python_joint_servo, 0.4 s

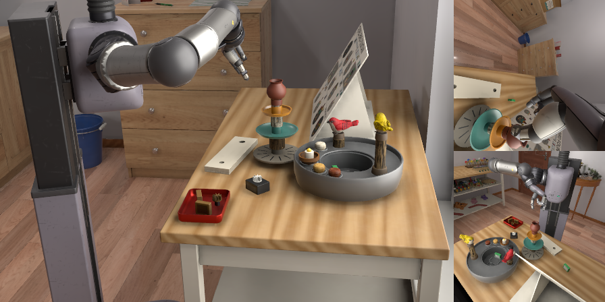R joints 121 69 78 136 -71 -50 -38, 374 -50 255, 43 5 -90, -11 99 0, 27, tips 13 12 105, 12 66 105, 5 37 62, -9 33 55. Torso joints 758. Base. Camera 111 -1516 672, 13 91 -39, 99 -16 -5
arm.servo_j([2.104, 1.201, 1.363, 2.381, -1.236, -0.867, -0.660])
arm.gripper.move(0.027)
arm.move_thumb(0.013, 0.012, 0.105)
arm.move_index(0.012, 0.066, 0.105)
arm.move_middle(0.005, 0.037, 0.062)
arm.move_ring(-0.009, 0.033, 0.055)
torso.move(0.758)
base.move(0.000, 0.000, 0.000)

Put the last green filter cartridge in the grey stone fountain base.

arm.servo_j([1.975, 0.737, 1.263, 2.264, -1.965, -0.789, 0.244])
arm.move_thumb(0.012, 0.012, 0.104)
